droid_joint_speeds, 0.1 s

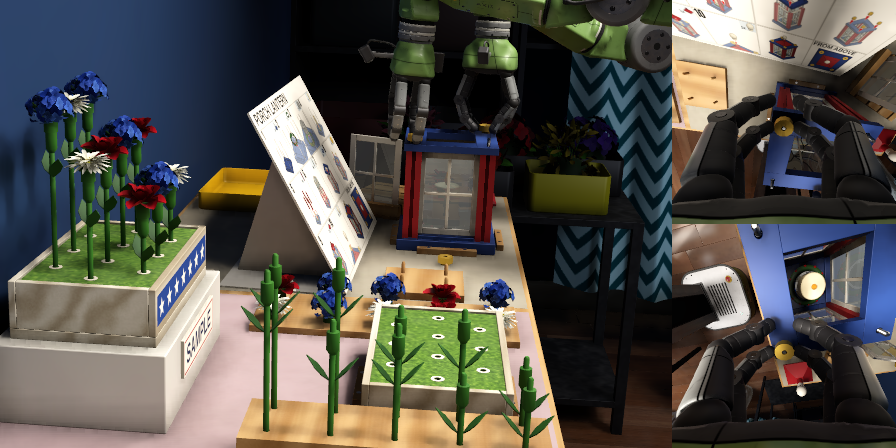R joints -18 2 53 62 117 156 143, 518 -41 200, 1 7 -100, 98 -18 0, 18, tips 19 -17 146, 18 18 146, -18 19 147, -18 -19 147. L joints -14 33 48 17 140 116 -107, 655 66 200, 7 1 -100, 14 -99 0, 18, tips 18 17 146, 18 -17 147, -18 -19 147, -18 19 147. Torso joints 829. Base. Camera 620 1903 537, 8 -96 -26, -100 -9 3

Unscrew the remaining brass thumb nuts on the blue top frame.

[0.00, 0.00, 0.00, 0.00, 0.00, 0.00, 0.00, 0.90, 0.000, 0.015, -0.015, 0.000, -0.027, -0.015, 0.000, -0.034, -0.018, 0.000, 0.030, -0.018, 0.00, 0.00, 0.00, 0.00, 0.00, 0.00, 0.00, 0.93, 0.000, -0.035, -0.015, 0.000, 0.056, -0.021, 0.000, 0.054, -0.019, 0.000, -0.053, -0.023, 0.000, 0.000, 0.000, 0.00]
